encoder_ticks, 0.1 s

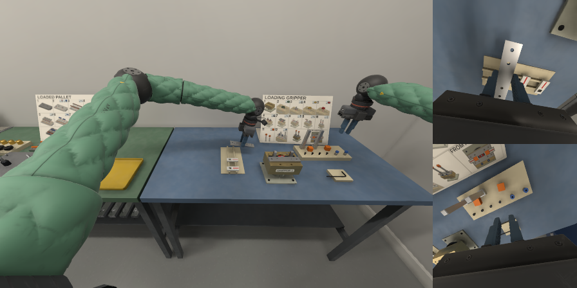R joints 97 53 -91 82 -87 94 -151, 888 -456 182, 0 0 -100, -1 -100 0, 18. L joints 103 22 -111 90 99 -84 -12, 821 26 83, -4 18 -98, -98 -22 0, 29. Torso joints 620. Base. Camera 151 17 545, 79 19 -58, 23 -97 0
3147,2657,1010,2978,1055,3121,326,18,3220,2298,789,3076,3178,1090,1906,29,620,0,0,2048

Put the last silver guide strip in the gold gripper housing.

3146,2656,1009,2977,1055,3120,326,18,3228,2282,815,3092,3195,1094,1940,0,621,0,0,2048
